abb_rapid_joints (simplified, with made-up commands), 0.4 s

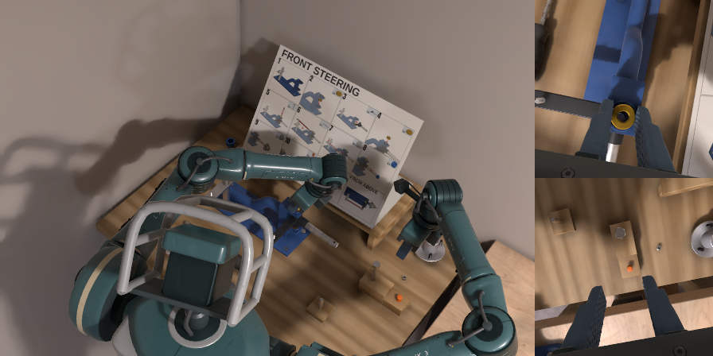R joints 124 50 -115 93 -62 84 -41, 483 -249 232, 3 18 -98, 98 -20 0, 38. L joints 102 -2 -109 59 -86 98 136, 546 44 136, 9 42 -91, 98 -20 0, 23. Torso joints 375. Base. Camera -497 -378 1533, 59 28 -76, 46 -89 2
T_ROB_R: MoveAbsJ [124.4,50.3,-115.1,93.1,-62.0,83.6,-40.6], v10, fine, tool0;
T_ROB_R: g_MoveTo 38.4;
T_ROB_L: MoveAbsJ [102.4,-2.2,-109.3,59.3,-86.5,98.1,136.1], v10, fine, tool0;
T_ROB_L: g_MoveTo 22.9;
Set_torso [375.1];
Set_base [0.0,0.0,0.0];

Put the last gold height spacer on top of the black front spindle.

T_ROB_R: MoveAbsJ [120.6,47.6,-115.5,94.6,-64.2,78.7,-37.5], v50, fine, tool0;
T_ROB_R: g_MoveTo 35.4;
T_ROB_L: MoveAbsJ [102.6,-2.0,-109.3,60.0,-86.5,98.0,136.1], v10, fine, tool0;
T_ROB_L: g_MoveTo 37.9;
Set_base [0.0,-0.1,0.0];
